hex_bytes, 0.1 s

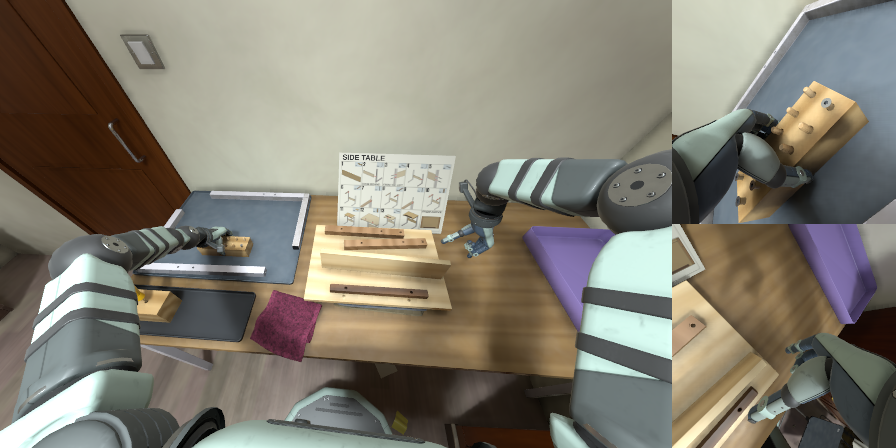R 330 515 355, -50 86 -5, 86 49 -16, 60, tips 13 -10 103, 13 89 104, 5 37 62, -9 34 56. L -422 686 496, 1 100 2, -8 2 -100, 55, tips 13 -4 104, 18 -71 105, 3 -71 105, -10 -71 102. Base. Head 6 48. Camera 718, -1 75 66, 100 1 0

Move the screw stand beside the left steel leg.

8008008008008008004028008008008008008008008008008008008008008008008008008004FB800800800800800800800800800800800800800800800800800
